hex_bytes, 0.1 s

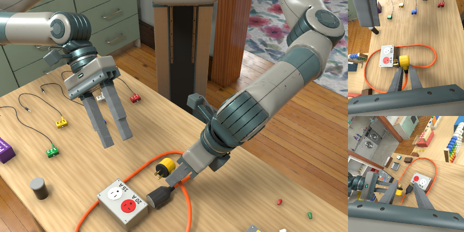R -129 556 498, 39 65 -65, -73 65 22, 54. L 0 652 465, -45 88 14, 58 17 80, 21. Camera 745, 0 70 71, 100 1 0

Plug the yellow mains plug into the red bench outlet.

80080080080080080093F8547E38117FC87E652FFF
